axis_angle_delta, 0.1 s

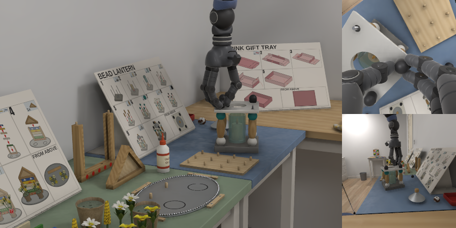R 585 -571 166, 0 0 -100, 88 48 0, 13, tips 0 -17 176, 15 19 177, -15 17 177. Base. Camera 729 1198 538, 1 -97 -23, -100 -1 -2

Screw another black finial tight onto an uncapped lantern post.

position: -0.1 0.3 0.0; rotation: 0.00 0.00 -1.00 24.5; gripper: 0.0; thumb: 0.0 1.2 -0.5; index: 0.0 -1.1 -0.4; middle: 0.0 -0.9 -0.3
base: 0.0 0.0 0.0
